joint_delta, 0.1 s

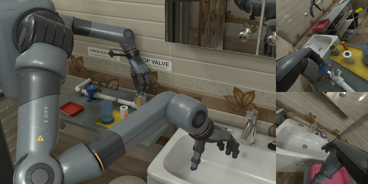R joints -32 35 15 131 38 -63 4, 389 -425 216, 0 1 -100, 100 0 0, 96, tips 17 -13 122, 29 106 123, 6 107 125, -18 107 121. L joints 43 50 -57 80 101 -56 -67, 568 183 126, 1 0 -100, -5 100 0, 21, tips 17 -26 124, 25 -63 125, 6 -63 124, -13 -40 66. Torso joints 910. Base. Camera -158 -917 819, 48 74 -48, 82 -57 -5

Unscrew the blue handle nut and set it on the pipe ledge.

R499500500502499500501500 L475534492562445585643482t502480494i499509497m500505497r500500497 B500500500
